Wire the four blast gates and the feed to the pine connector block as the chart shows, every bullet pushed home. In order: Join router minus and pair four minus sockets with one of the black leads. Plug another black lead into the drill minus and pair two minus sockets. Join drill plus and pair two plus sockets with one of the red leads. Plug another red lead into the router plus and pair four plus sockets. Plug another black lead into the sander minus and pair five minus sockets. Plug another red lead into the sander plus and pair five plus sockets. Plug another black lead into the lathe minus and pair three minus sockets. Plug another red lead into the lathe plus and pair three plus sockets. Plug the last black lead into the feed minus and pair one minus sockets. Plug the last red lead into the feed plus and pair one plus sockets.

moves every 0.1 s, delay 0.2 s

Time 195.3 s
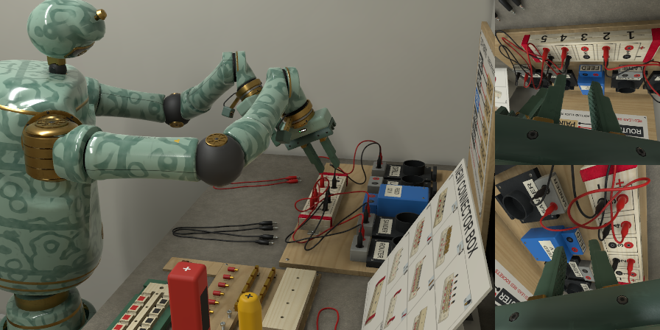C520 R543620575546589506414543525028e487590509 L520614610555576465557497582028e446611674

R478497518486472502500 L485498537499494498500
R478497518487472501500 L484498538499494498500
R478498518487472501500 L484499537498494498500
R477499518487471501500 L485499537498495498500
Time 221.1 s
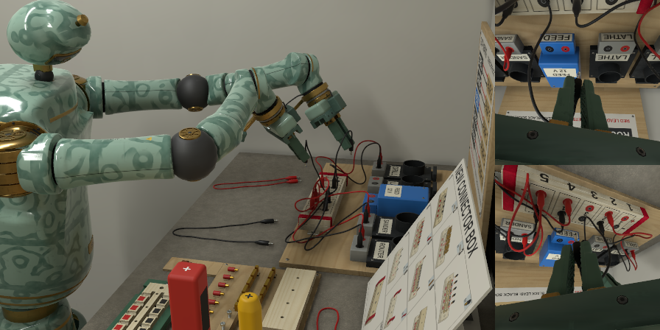C520 R532619585554582519467500594010e475589509 L562619604551582476545499589010e466589634

L499500500
hold
hold
hold
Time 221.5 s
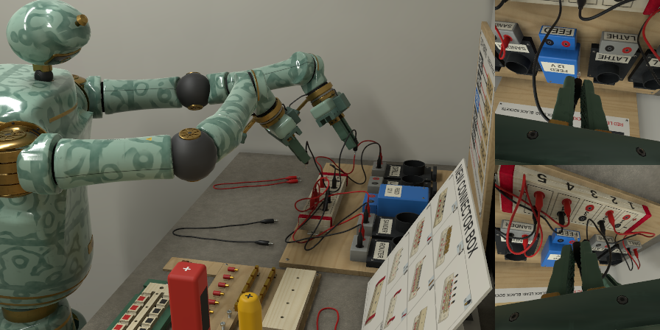C520 R532619585555582518468500595010e475589509 L563619604552582475544500590010e466589633

hold
R499499500
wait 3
B503501500
B507503500
B510504500
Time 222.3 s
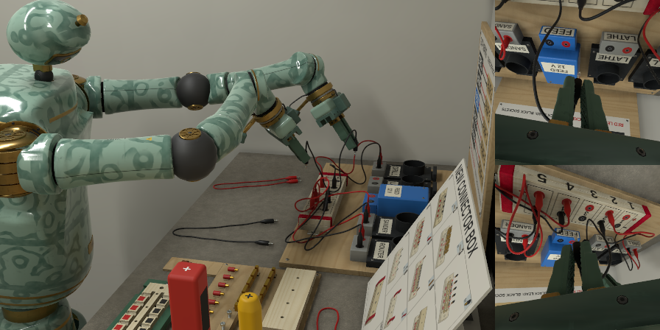C520 R532619585555582518467500595010e475589510 L563618604552582475544500590010e466589633

B513505500
B515506500
B516507500
B517507500
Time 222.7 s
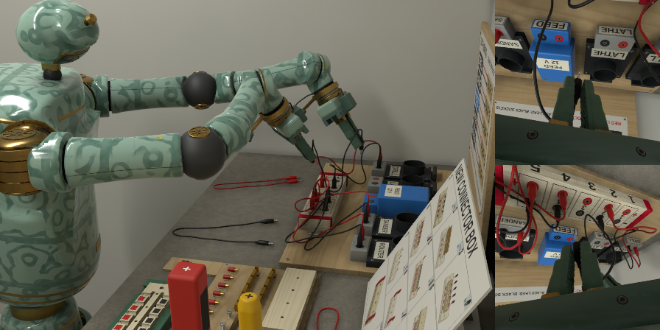C520 R538619587555582518467500595010e481589512 L568619606551582475544500590010e471589636

B517507501
B515506501
B513505500
B511504500
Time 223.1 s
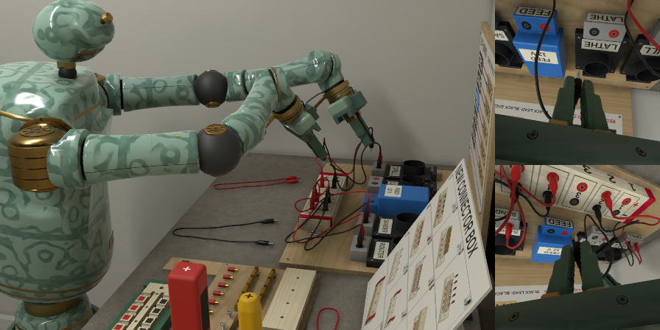C520 R544619591554582518467500595010e487589516 L575619610551582475544500590010e478589639

B508503500
B504502500
hold
hold
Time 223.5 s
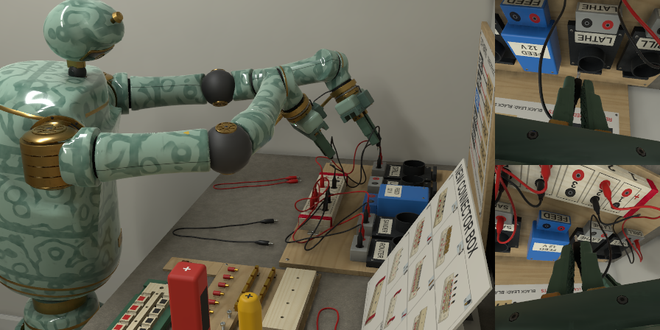C520 R548619593554582518467500595010e491589517 L579619612551582475544500590010e481589641

hold
hold
hold
hold
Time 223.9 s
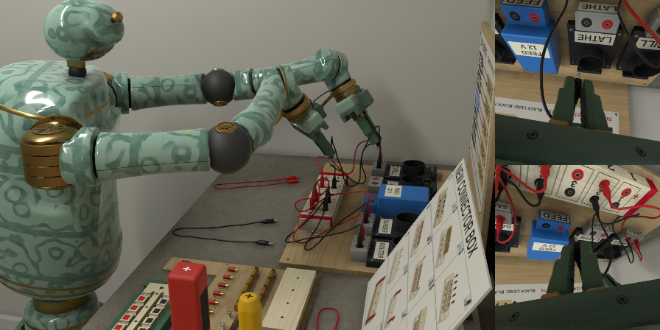C520 R548619593554582518467500595010e491589517 L578619612551582475544500590010e481589641

R499515500 L499516500
R500531500 L500532500
R501534500 L501536500
R500526499 L500527500
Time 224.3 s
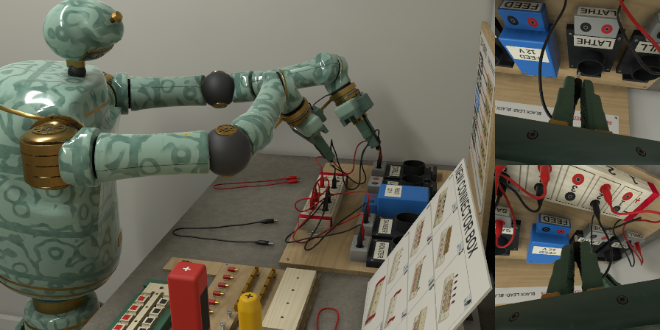C520 R548626593554582518467501595010e490592517 L578626612551582475544500590010e481593642

R498521499 L498521499
R499517499 L498517499
R500510500 L500511500
R500503500
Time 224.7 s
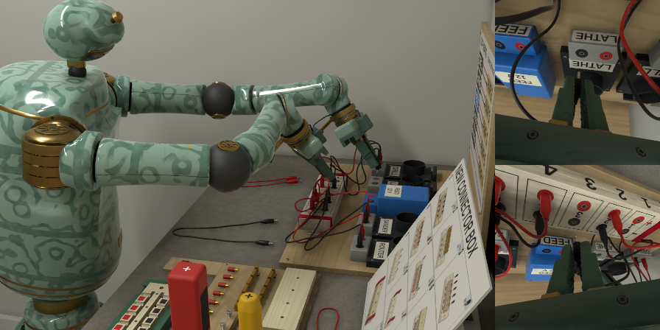C520 R548637592554582518467501595010e490598516 L578637612552582475544500590010e480599642

hold
hold
hold
hold
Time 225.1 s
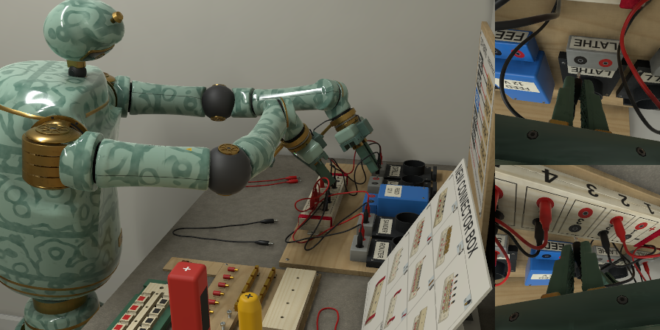C520 R548637593555582518467501595010e490599516 L579637612552582475543500590010e480599642

R500502500 L497503500
R500505500 L495506500
R500506501 L497507500
R500505501 L499505500
R499504500 L499503500
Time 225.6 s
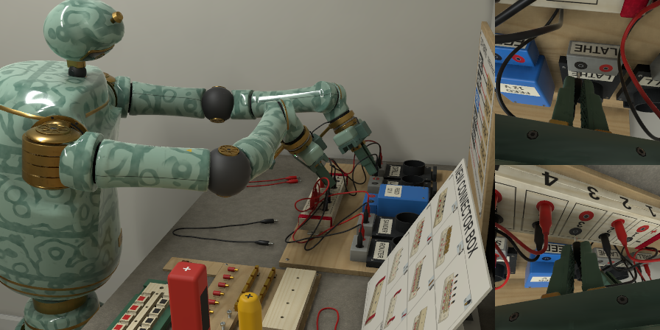C520 R548639593554582518467501595010e490600517 L578639612552582475543500590010e479601644

R499504499 L499502501
R499504499 L499503501
R499505500 L500504500
L500504499
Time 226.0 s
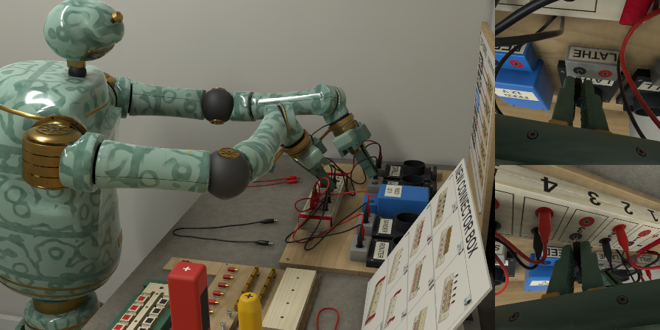C520 R548640593555582518467501595010e490601516 L577641612552582475544500590010e479602644

L500505499
hold
hold
hold
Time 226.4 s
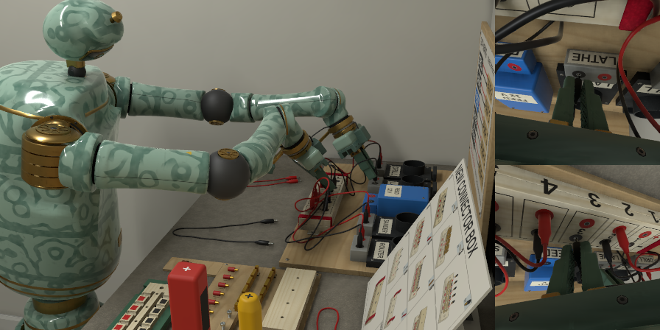C520 R548641593555581518468501595010e489601516 L577642612552582475543500590010e479603644

hold
R500507500500500502500 L500506499500500501500
R500511500499500502500 L500511499500500502500
R500514500499500503500 L501514499501500503500
R500516500 L501516499
